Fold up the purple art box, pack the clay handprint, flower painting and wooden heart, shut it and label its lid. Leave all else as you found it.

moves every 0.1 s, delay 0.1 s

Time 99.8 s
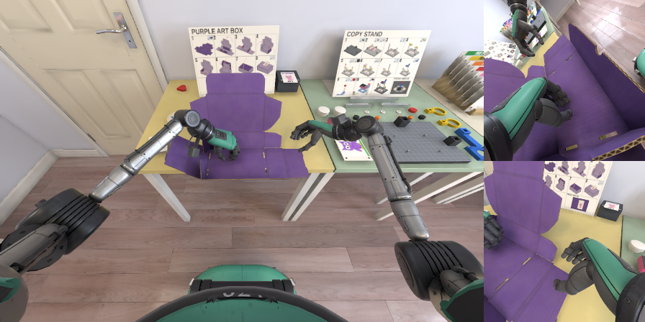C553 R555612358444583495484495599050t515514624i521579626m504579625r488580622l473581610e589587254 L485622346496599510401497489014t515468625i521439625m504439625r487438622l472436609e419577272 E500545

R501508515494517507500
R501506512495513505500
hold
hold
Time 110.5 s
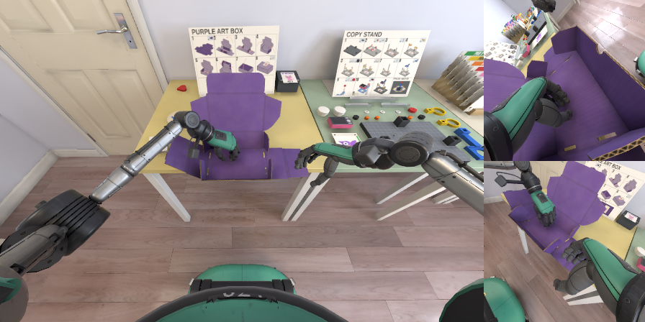C553 R548597312466593484457500590050t515514624i521579625m504579625r488580622l473581610e622562229 L485622347497599511401498489014t515468624i521439625m504438625r487438622l472436609e419577272 E500545

Li501480503
Lt500499500
Lt500499500
R500504501501499500500
R501509500503498500500
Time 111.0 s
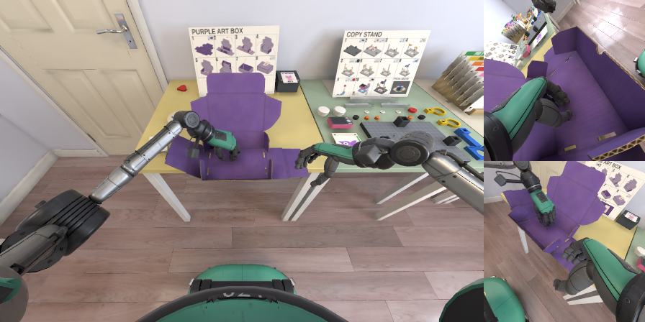C553 R549597312466593484457500590050t515514624i521579625m504579625r488580622l473581610e622562228 L485622347497599511401498489014t515468624i521439626m504438625r487438622l472436609e419577272 E500545

R502515498505498500500e495508486
R503521497507498500500e493511480
R505526495509498500500e492512474
R509529492511498498500e492509470
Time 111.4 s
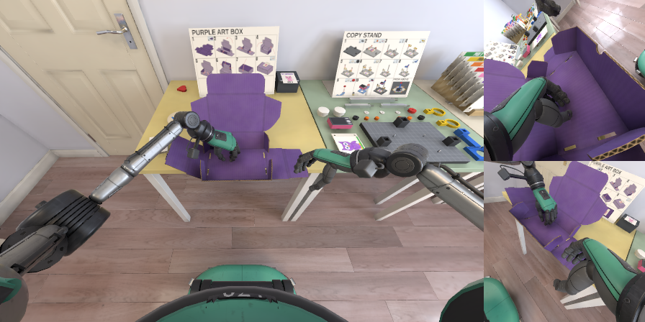C553 R549604311467594491454492588050t515514624i521579625m504579625r488580622l473581610e620566221 L485623347497599511401498489014t515467624i521439626m504438625r487438622l472436609e419578273 E500545

R514530489511499496500e492506466
R518531486511500494500e491502464
R520531484511500493500e490499463 L500511499
R522528483510500491500e490496465
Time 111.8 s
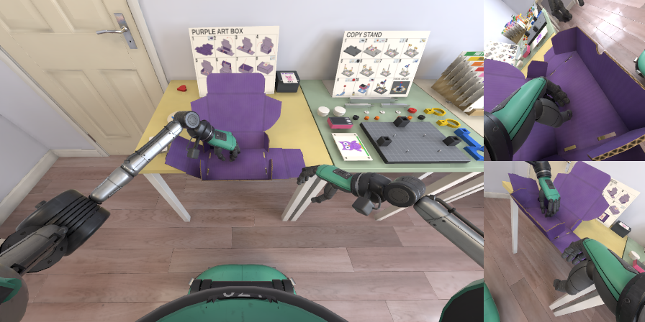C553 R556617306472596506452481585050t515514624i521579625m504579625r488580622l473581610e616567206 L485622347497599510401498489014t515467624i521439626m504438625r487438622l472436609e419577272 E500545

R523525482508500491500e491494468
R521520483506500491500e493492473 Li501480502
R517515486504501492500
R512510491502500495500
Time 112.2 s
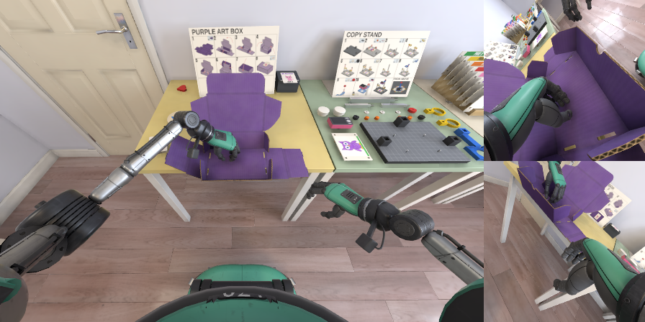C553 R565626299485597518449477583050t515514624i521579625m504579625r488580622l473581610e613564194 L485622347497599510401498489014t515467624i521438626m504438625r487438622l472436609e419577272 E500545

R506506496501500498500
R502502500500500499500 L502511499
Li501482503
L501511499
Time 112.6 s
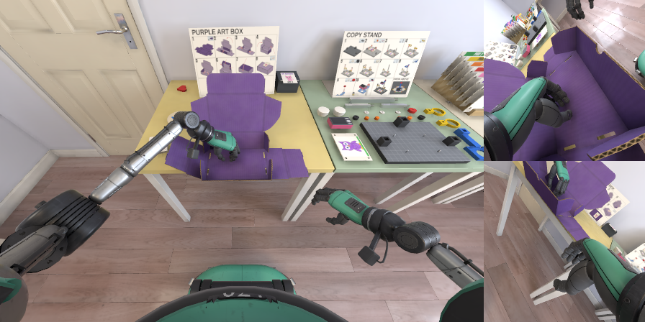C553 R567628297488597519449477583050t515514624i521579625m504579625r488580622l473581610e613563192 L485623347497599511401498489014t515467624i521438625m504438625r487438622l472436609e419578272 E500545

hold
Rt505502500i500504500m500501500
Rt530517498i501516499m500512502r500505500l499501499
Rt550540486i503544488m500538499r499520500l497509498 Li502481503
Rt550560469i505554478m500559488r497542493l493522492
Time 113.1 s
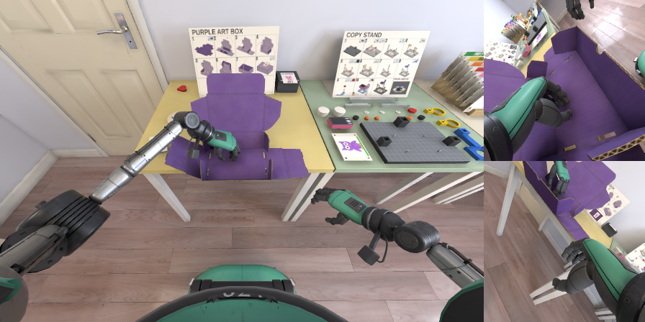C553 R567628297488597519449477583051t522517625i521584625m504582626r488580622l473581610e613563193 L485623347497599511401498489014t515467624i521438625m504438625r487438622l472436609e419578272 E500545

Rt522569456i505545475m501557478r495556478l490532484
Rt489557460m501537478r496539482l491528483
Rt482533477i501508492r498519487l495517487 Li501482504
Rt488512493i500504496m500507493r499509491l498508493
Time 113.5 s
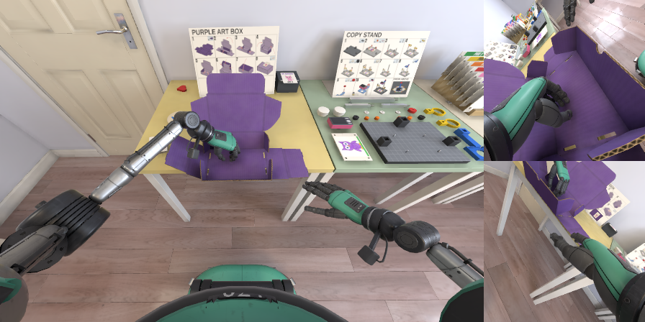C553 R567628297488597519449477583033t564597579i527641600m505649606r483638605l462615593e613563193 L485623347497599511401498489014t515467624i521438625m504438625r487438622l472436609e419577272 E500545

R501501501t496503499m500503497l499505495
R501508502l499504495
R501521503t498501499i500501498l499502497
R500531503l500500499 Li501481502
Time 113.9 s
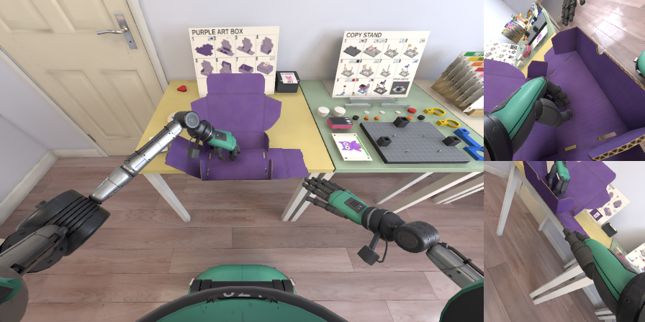C553 R567630297488597519449477583031t556603576i527644597m505654602r482644598l461622587e613564194 L485622347497599511401498489014t515467624i521439626m504438625r487438622l472436609e419577273 E500545

R500535503l500499501
R500526514i500501498l499502497 Li501480502
R500512534l499503496
R501494539500497500500e503514531
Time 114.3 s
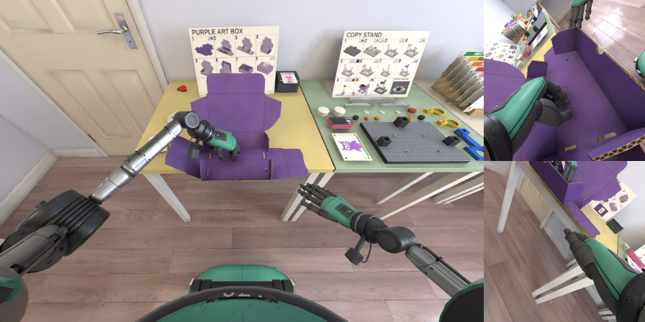C553 R567641299488597519449478583029t555604575i526642599m505654602r482644598l461619590e612568198 L485622347497599511401498489014t515467624i521439626m504438625r487438622l472436609e419578272 E500545

R504477526500493500500 Li502481502
R505467513500488500500
R503464511500484500500m500501498
R499465514500482501500m499501498
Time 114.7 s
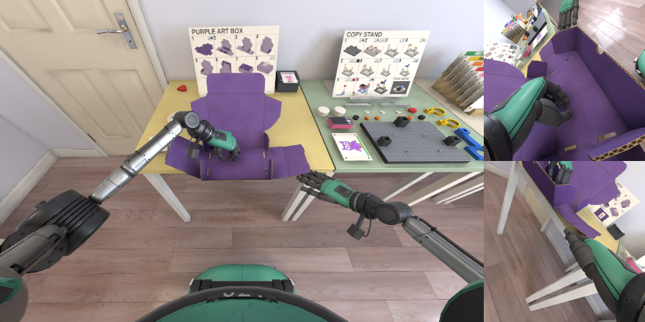C553 R569632311486598517438478576028t555604575i526641600m505653603r482644598l461620589e620564212 L485623347497599511401498489014t515467624i521438625m504438625r487438622l472436609e419577272 E500545

R494466517500482501500
R488470520500482500500
R482474522500482500500m500500501 Li501481503
R477480522499483500500i501504495
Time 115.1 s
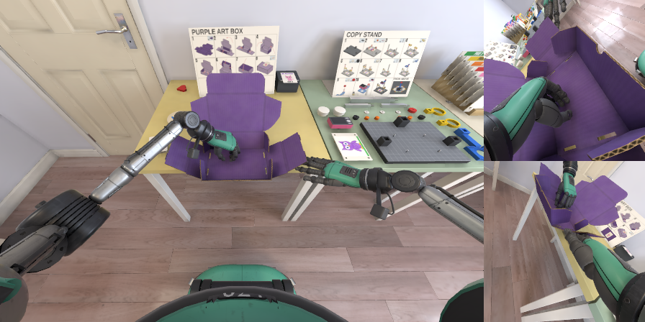C553 R565618318483598513421478557028t555604575i526640601m504654601r482644598l461620588e622563225 L485623347497599511401498489014t515467624i521438625m504438625r487438622l472436609e419577272 E500545

R473485522499484499500i501504494
R473490521499487498500i501504494m501501499
R475495518499489498500i501503496
R482499513499492499500i500501499m501501498
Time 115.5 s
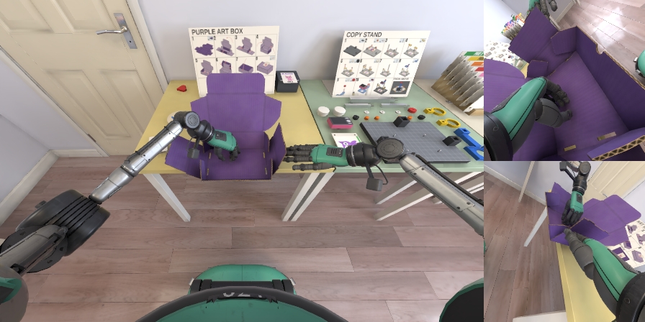C553 R554613326482598508410481539029t555604575i526642599m504653603r482645598l461620588e616570240 L485623347497599511401498489014t515467624i521438625m504438625r487438622l472436609e419577272 E500545

hold
R507502497501504501500m500501498
R525505485501511502500i500501498m500500499
R537512478501516502500m500500499
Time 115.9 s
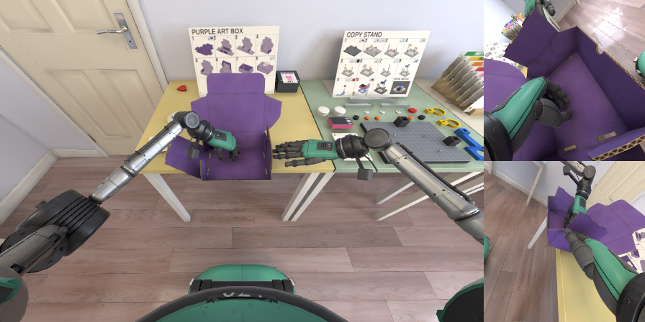C553 R553613326482598508410480538030t555604575i526643599m504654601r482645598l461621588e617569236 L485623346497599510401498489014t515467624i521438625m504438625r487438622l472436609e419577272 E500545

R539521478501517502500
R531513488500511500500i500500499m500501500 Li501482504
R520489504499502498500m500500501
R510468518498494497500i500501499
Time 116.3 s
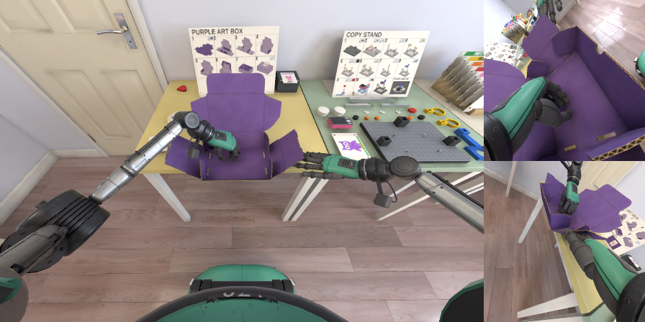C553 R567617319482598512419478554028t555604575i526640602m504654601r482645598l460621588e623561226 L485622347497599511401498489014t515467624i521439626m504438625r487438622l472436609e419577273 E500545

R505458523498490496500i501504495
R503455524498488496500
R504455525497488496500 Li501481502
R503465520498491498500
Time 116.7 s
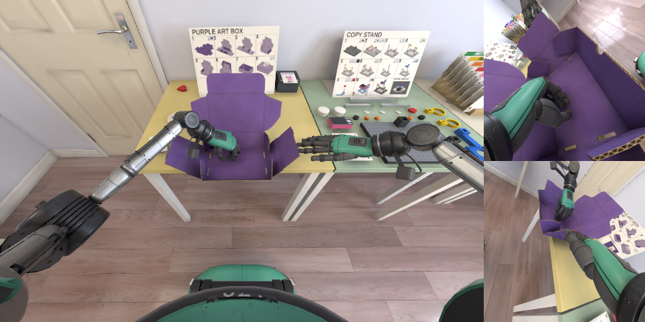C553 R570600328486599508411484542028t555604575i527641601m504653602r482645598l460621588e622560240 L485622347497599511401498489014t515467624i521439626m504438625r487438622l472436609e419577272 E500545

R501482511499496499500
Ri500503496
Rl500499501
Rl500502497
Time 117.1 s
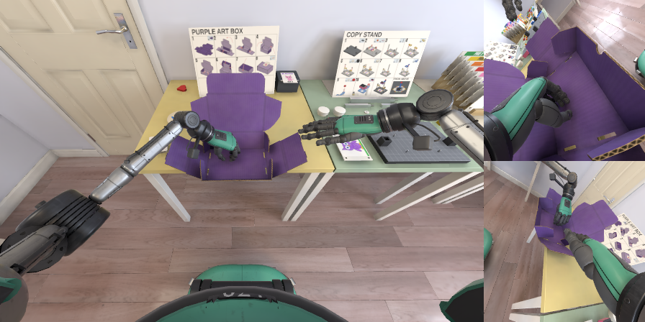C553 R570593331487599505408486537028t555604575i526641601m504653602r482645598l460621588e621560244 L485622347497599511401498489014t515467624i521439626m504438625r487438622l472436609e419577272 E500545

Rt504498500i500502497l500500499
Rt519481511i499493506m500494506r501498502l500503496 Li502481502
Rt522453530i496480516m500481515r502489510l501500500
Rt501424544i495471520m499466520r503480517l505496505
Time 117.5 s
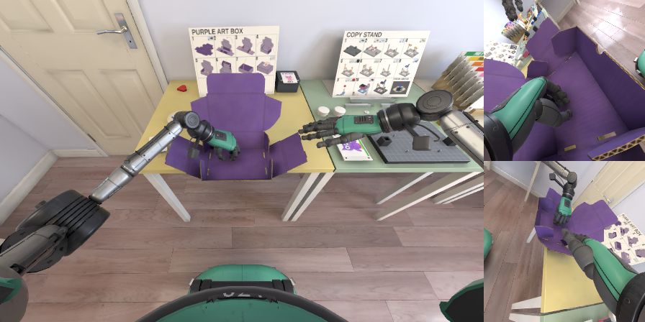C553 R570593331487599506408486537036t572588584i525631610m504647608r483642601l461619590e621560243 L485623347497599511401498489014t515467624i521438625m504438625r487438622l472436609e419577272 E500545

Rt457408541i497480512m499468515r504473518l508491508
Rt444426523i498485507m500475509r503479512l508490509 Li501482503
Rt456457506m500484504r502484507
Rt480479497r501489504l503496503 L501511499
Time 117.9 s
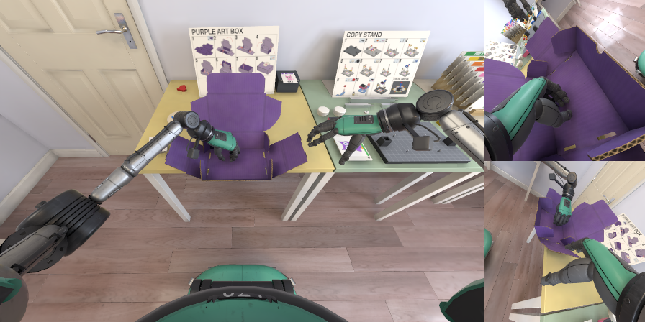C553 R570593331487599506408486537096t526496625i521605624m504611625r487614619l470609599e621560243 L485623347497599511401498489014t515467624i521438625m504438625r487438622l472436609e419577272 E500545

Ri500501500l501497502 Lt500501500i501482504
R501502504497502503500t493505500i500495501m500493500r500491502l502493505 L500503498499500501500t500508500i501475502m500494500r500494500l500493500
R501504508492505508500t494504501 L500489498498500501500t500514500i501467501m500488500r500491500l501490500
R502505510489508511500t495505501i500493501m500496500r500494500 L499474495495499499500t500511500i500470498r500490500
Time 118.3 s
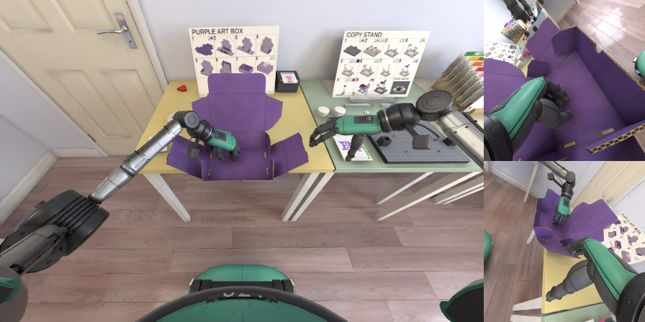C553 R570593332482598501410483541093t517493624i521600626m504602625r487603622l472603603e620561244 L485621345497600509401498489033t515474624i522418627m504433625r487433622l473431610e419577272 E500545

R502504510489509512500t498504500i500496500m500495500r500496500 L497461490492497497500i499498499r500493500l500493500
R501504509489508512500t500504500r500496500l500498501 L496463485492492496500i499515500
R500505508488508512500m500496500r500497500 L499471484496485496500i500519500
R501505509488509512500t500505501i500497500m500499500l500497502 L501478485499481496500
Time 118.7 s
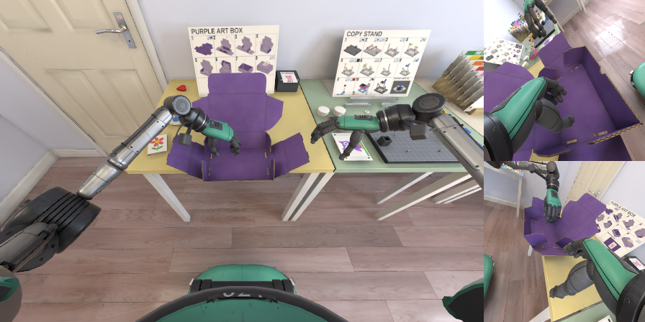C553 R570595336464593488420476555085t515497625i521596626m504598625r487598622l472600605e616565249 L484607340502600501403502478041t515480624i521421626m504426625r487426622l473424610e414575271 E500545

R501506509488509512500t500501500i501500500m500499500l500501499 L502479485500480496500
R502505509489509512500t500506501i500498500m500499500l500498501 L502484485501481497500i500502500
R502506509488509512500t500498499i500502500 L502492484501480498500
R501506509488509512500 L503499483501480498500
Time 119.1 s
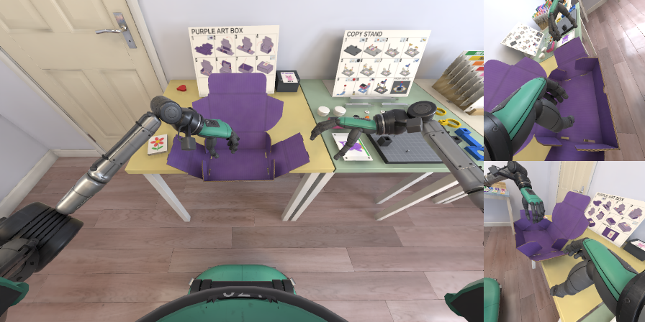C553 R570597339446582479433474569080t515501625i521595626m504597625r487597622l472597606e612569252 L486600334506600503413507451039t515480624i521427626m504426625r487426622l473424610e408577263 E500545

R501506509488508512500 L503503483502480498500
R501505509489508512500 L503504484502480498500
R501506508489509512500 L503504484502480499500
R501506508488509512500 L504504484502480499500
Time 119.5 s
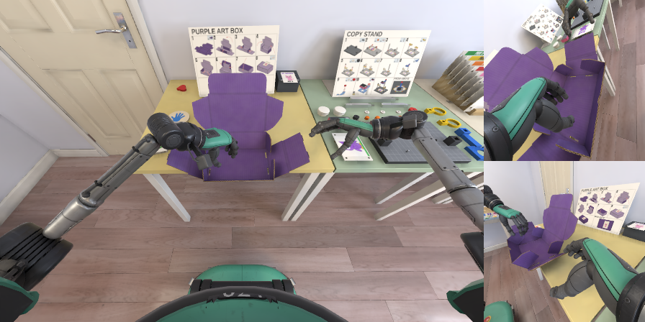C553 R570599342430566473446476581084t515497624i521597626m504597625r487597622l472596606e608571255 L487601327506599509431511428038t515480624i521427626m504426625r487426622l473424610e406582255 E500545

R501506508488509512500 L504504483502480499500
R501506508489509511500 L503505483502480499500
R501507508489508512500 L503504484502480499500
R501507508488508512500 L504504484502480498500
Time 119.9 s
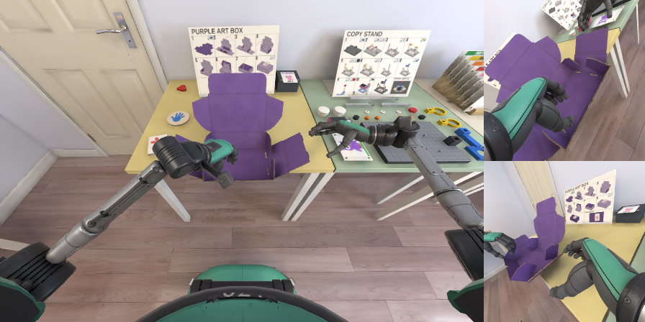C553 R570601346416548473461482590084t515497624i521597626m504597625r487597622l472596606e604574257 L489603320505599514455514412038t515480624i521427626m504426625r487426622l473424610e409587247 E500545

R500506508488509512500 L504504484502480498500
R500506507488509512500 L503504484502480499500
R500506507488509512500 L503503483502481499500
R500505505491507509500 L504504484502481499500
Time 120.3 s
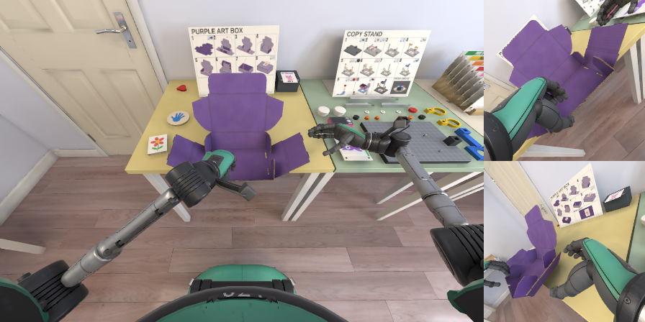C553 R569602349406528478475493597084t515497624i521597626m504597625r487597622l472596606e601577258 L490605313503598518482518403038t515480624i521427626m504426625r487426622l473424610e416593240 E500545

R500503502 L504504484502480499500
R501501501499501501500 L503503487502484500500
R500500500 L501501493501492500500
L500501499
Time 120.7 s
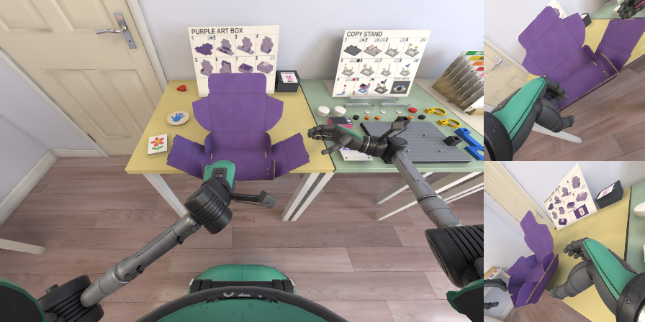C553 R569603350405523480479496598084t515497624i521597626m504597625r487597622l472596606e600577258 L491606308500598521503521402038t515480624i521427626m504426625r487426622l473424610e423597236 E500545

hold
hold
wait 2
R500498498
hold
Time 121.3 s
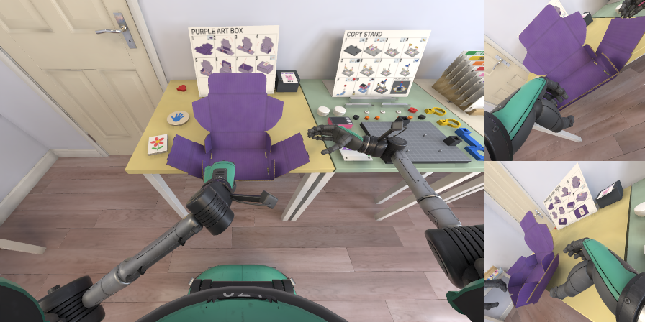C553 R569603350405523480479496598084t515497624i521597626m504597625r487597622l472596606e601577257 L491606308500598521503521402038t515480624i521427626m504426625r487426622l473424610e423597236 E500545

hold
hold
L503516513502500501500
L505531525503500501500
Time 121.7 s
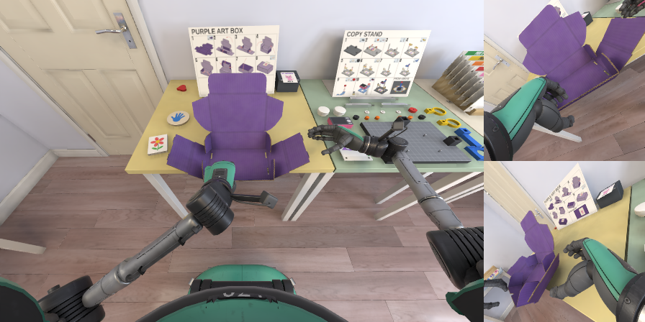C553 R569603350405523480479496598084t515497624i521597626m504597625r487597622l472596606e601577257 L491607309500598521503521402038t515480624i521427626m504426625r487426622l473424610e423597236 E500545

L504535526
L501528520
L500516511501500500500e498498504
L500505504
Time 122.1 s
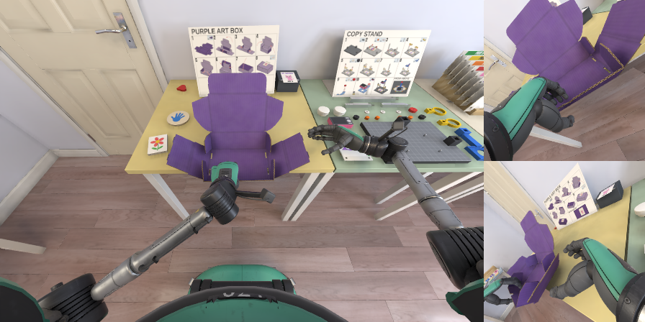C553 R569603350405523480479496598084t515497624i521597626m504597625r487597622l472596606e601577257 L492620318499597523503523403038t515480624i521427626m504426625r487426622l473424610e423597238 E500545

hold
hold
Lt500495500i500506500m500505500r500505500l500503500
hold
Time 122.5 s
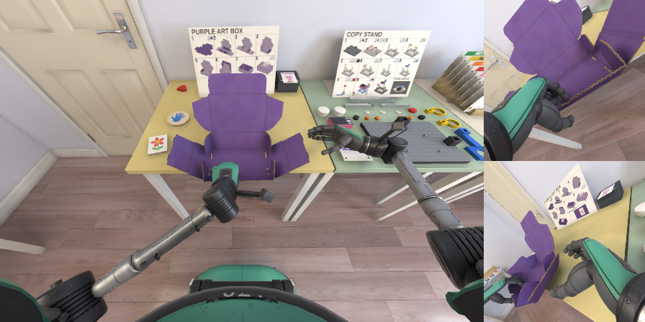C553 R569603350405523480479496598084t515497624i521597626m504597625r487597622l472596606e601577257 L492620319499597524502524403037t515479624i521428626m504427625r487427622l472424610e423597238 E500545

Li500506500m500505500r500505500l500503500
Lt500496500i500506500m500505500r500505500l500504500
Lt500496500i500506500m500505500r500505500l500504500
Lt500496500i500506500m500505500r500505500l500504500
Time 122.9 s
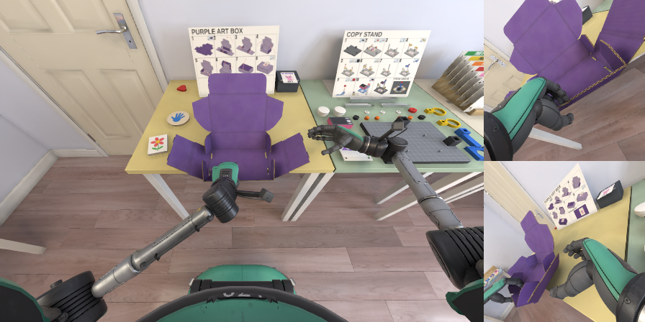C553 R569603350405523480479496598084t515497624i521597626m504597625r487597622l472596606e601577257 L492620319499597524502524403024t515474624i521436626m504434625r487434622l472429610e423597238 E500545

Lt500496500i500506500m500505500r500505500l500505500
Lt500496500i500506500m500505500r500505500l500505500
Lt500496500i500506500m500505500r500505500l500506500
Lt500496500i500501499m500505500r500506500l500506500
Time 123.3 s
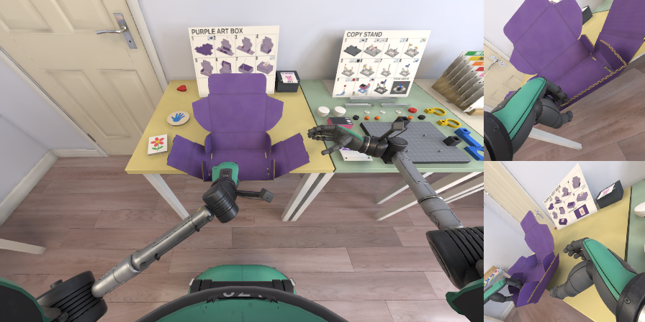C553 R569603350405523480479496598084t515497624i521597626m504597625r487597622l472596606e601577257 L492620319499597524502524403013t515469624i521442626m504440626r487440622l472435610e423597238 E500545

Lt500495500m499505500r500506500l500506500
Lt500495500m499505500r500506500l500506500
Lt500495500m500506500r500506500l500506499
Lt500495500m500500499l500506499
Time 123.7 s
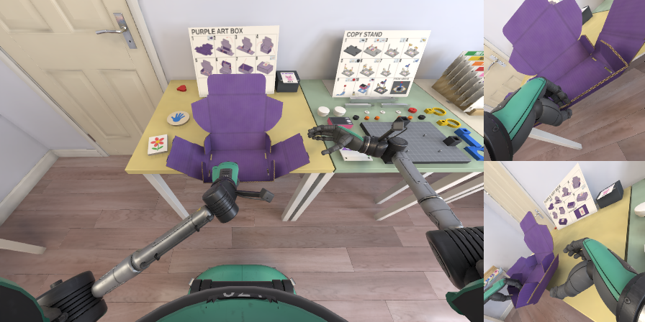C553 R569603350405523480479496598084t515497624i521597626m504597625r487597622l472596606e601577257 L492620319499597524502524403005t515464625i521442625m504445626r487447622l472443610e423597238 E500545

Lt500499500i500499500m500501499r500501499
Lt501488496i499505499m500504498r501503499
Lt502477490i499511496m501508497r501504498
Lt504470485i499516494m501510496r501505498
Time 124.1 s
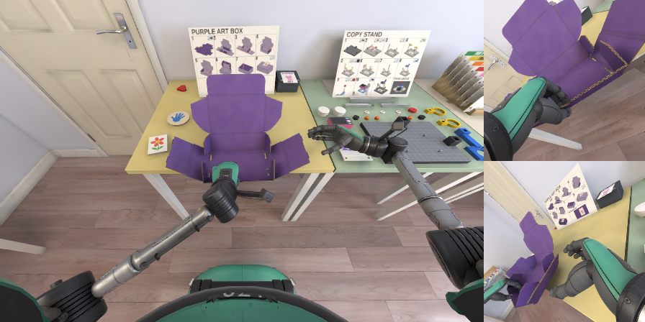C553 R569603350405523480479496598084t515497624i521597626m504597625r487597622l472596606e601577257 L492620319499597524502524403000t516460624i521445624m504446625r487447622l472447609e423597238 E500545

Lt503472486i499512495m501510495r501506497
Li499512495m500511495l501501500
hold
Lm501510495r501504498
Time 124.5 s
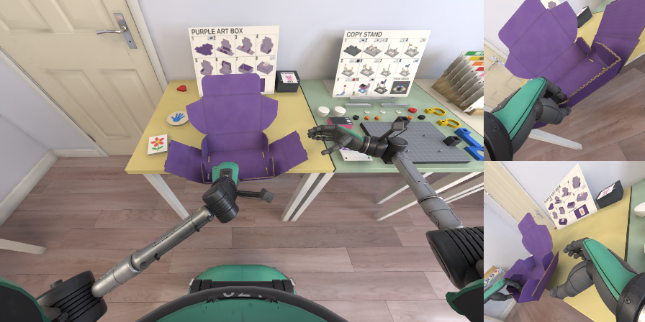C553 R569603350405523480479496598084t515497624i521597626m504597625r487597622l472596606e601577257 L492620319499597524502524403000t516459623i520446624m503447625r488449621l473447609e423597238 E500545

hold
hold
hold
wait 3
L500500503497500500500
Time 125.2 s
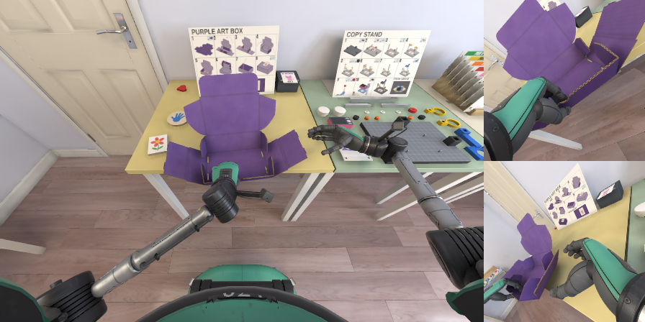C553 R569603350405523480479496598084t515497624i521597626m504597625r487597622l472596606e601577257 L492620319499597524502524403000t516459623i520446624m505447625r488449621l473448609e423597238 E500545

L499500508492500500500
L499499511488500500500m500510495r500502499
L499499513487501499500
L499499515487501499500
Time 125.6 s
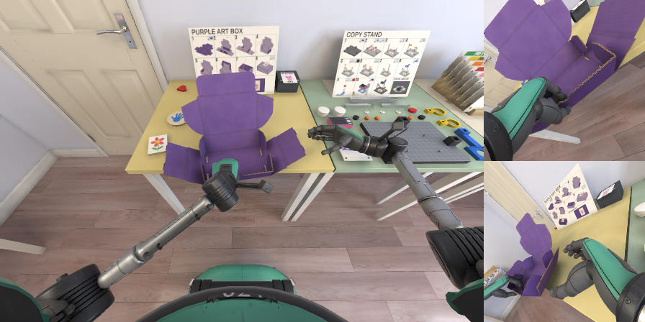C553 R569603350405523480479496598084t515497624i521597626m504597625r487597622l472596606e601577257 L492620322499599512502512401000t516459623i520446624m504448625r488450621l473448609e427596244 E500545

L499500517487501500500
L499500519487502501500t502474487i500514494
L499501521487502501500
L499501522487502500500
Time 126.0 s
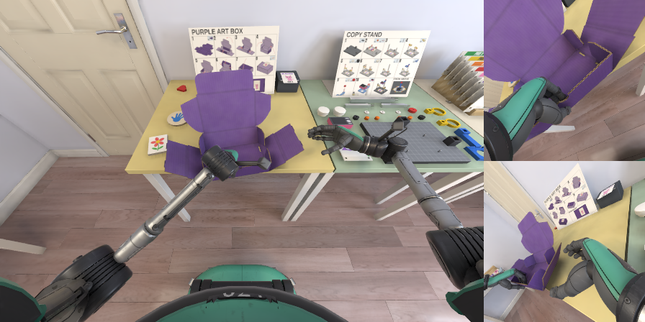C553 R569603350405523480479496598084t515497624i521597626m504597625r487597622l472596606e601577257 L492620329499600493500493400000t516459623i521446624m504448625r488450620l473448609e433594254 E500545

L499502521487502500500e511488529
L499502521487502500500e506483532
L499502521487502501500e504480533
L499502517490501501500e503483526
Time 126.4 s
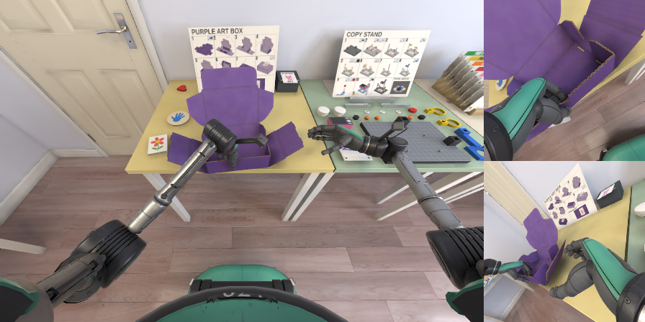C553 R569603350405523480479496598084t515497624i521597626m504597625r487597622l472596606e601577257 L491619337499597474498474403000t517459623i521446624m504448625r488450620l473448609e436588267 E500545

L499501508495500500500e502491513
R500499500 L499501502
L499501500500500500500t500473487i499512494r500502499
hold
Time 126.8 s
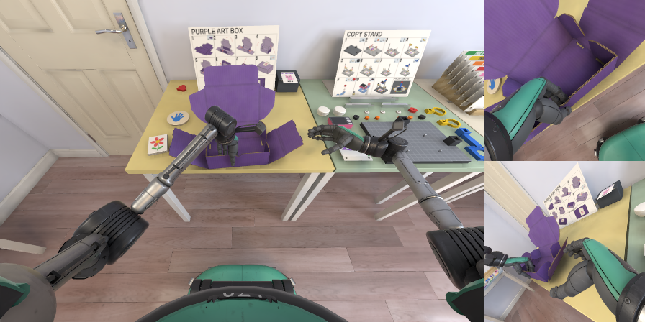C553 R569603350405523480479496598084t515497624i521597626m504597625r487597622l472596606e601577257 L491619340499595468497468405000t517460623i521446624m504448625r488450620l473448609e436586270 E500545

L500501499
L500501497 B502500500
L500501495 B505500501
L500501493 B507500501
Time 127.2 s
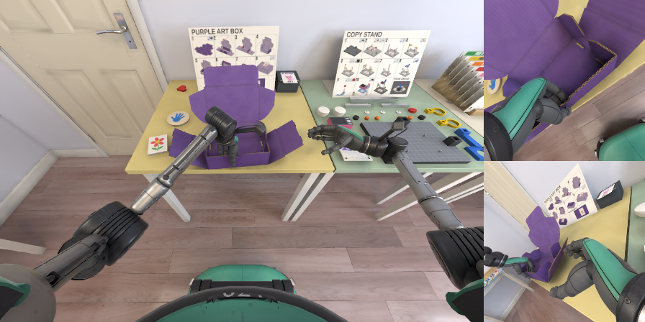C553 R569603350405523480479496598084t515497624i521597626m504597625r487597622l472596606e601577257 L491619339499595468497468405000t516460623i522446624m504448625r488451620l473448609e436586269 E500545

L501501491 B509500501
L501501489 B511500501
L501501487 B513500502
L501501486499501500500 B514500502
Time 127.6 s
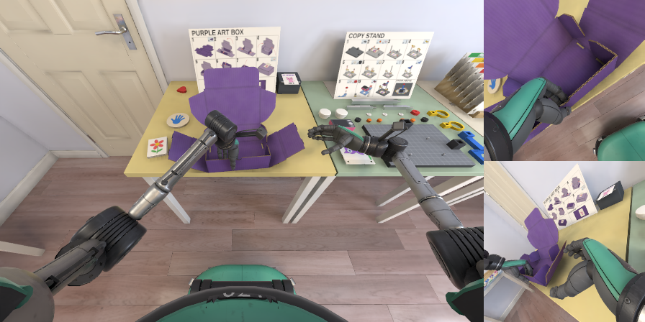C553 R569603350405523480479496598084t515497624i521597626m504597625r487597622l472596606e601577257 L492619334499595469497469405000t516460623i522446624m504448625r488451620l473448609e435588267 E500545

L501501485 B515500502
L501501484 B516500502
L501501484 B516500502
L501501484 B516500502
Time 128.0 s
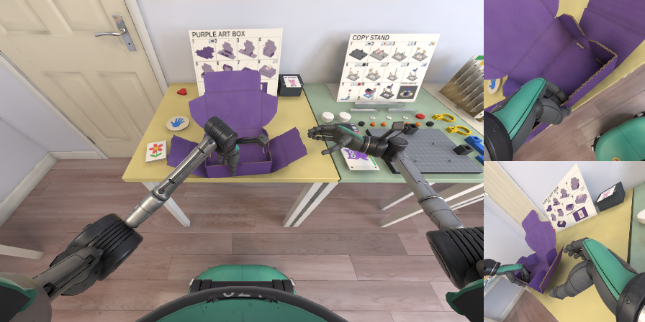C553 R569603350405523480479496598084t515497624i521597626m504597625r487597622l472596606e601577257 L492619328499595468496468405000t516460623i522446624m504448625r488451620l473448609e433590263 E500545

L501501485 B515500502
L501501486t499474487i498512495m501510494 B515500503
L501501487499501500500 B514500502
L501501488 B512500502
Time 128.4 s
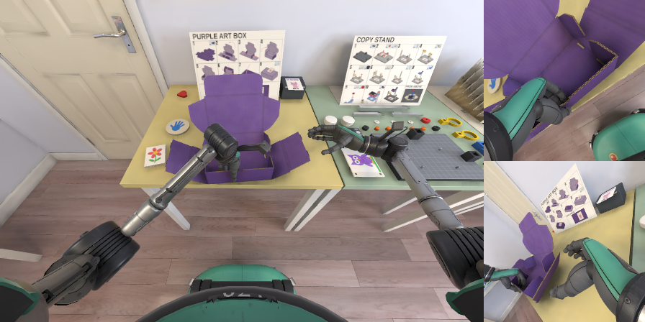C553 R569603350405523480479496598084t515497624i521597626m504597625r487597622l472596606e601577257 L493619322499595468496468405000t516460623i521446624m503448625r488451620l473448609e432591260 E500545

L500501489 B510500501
L500500491 B508500501
L500501494 B506500501
L500501496
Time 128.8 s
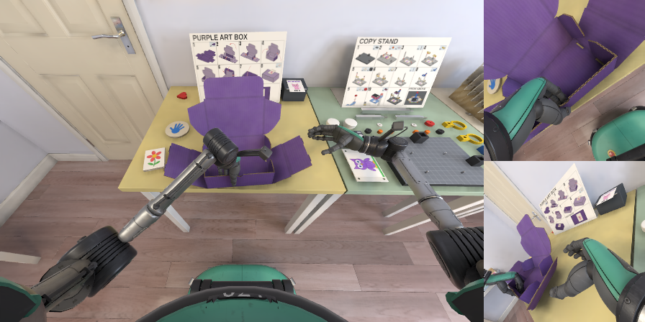C553 R569603350405523480479496598084t515497624i521597626m504597625r487597622l472596606e601577257 L493620318498595468495468405000t515460623i520446624m503448624r488451620l473448609e431592258 E500545

B501500500
hold
hold
Lt500474488r501503499
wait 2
Rr500507499l500507496 L500500500500500500500
